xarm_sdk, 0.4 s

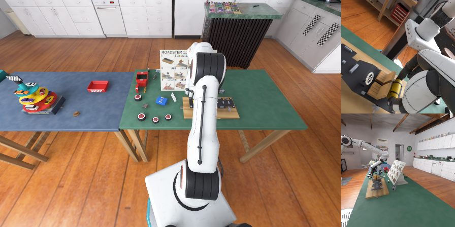R 516 -274 94, 0 0 -100, -92 39 0, 28, tips 21 32 176, 21 100 178, 9 64 89, -14 60 80, -31 60 72. Base. Camera 11 125 733, 56 -24 -79, -39 -92 0
arm.set_servo_cartesian([516.0, -273.6, 94.3, 179.8, 0.2, -112.9])
arm.set_gripper_position(176)
arm.move_thumb(21.1, 32.2, 176.3)
arm.move_index(21.3, 99.6, 177.8)
arm.move_middle(9.3, 63.8, 88.6)
arm.move_ring(-14.0, 60.1, 79.8)
arm.move_little(-31.2, 59.6, 72.0)
base.move(0.0, 0.0, 0.0)

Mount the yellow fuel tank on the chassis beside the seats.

arm.set_servo_cartesian([516.1, -271.3, 94.5, 179.8, 0.2, -112.8])
arm.set_gripper_position(81)
arm.move_thumb(22.2, 50.5, 172.5)
arm.move_index(23.4, 82.4, 173.8)
arm.move_middle(9.3, 63.9, 88.5)
arm.move_ring(-14.7, 59.7, 80.4)
arm.move_little(-30.7, 59.6, 71.9)
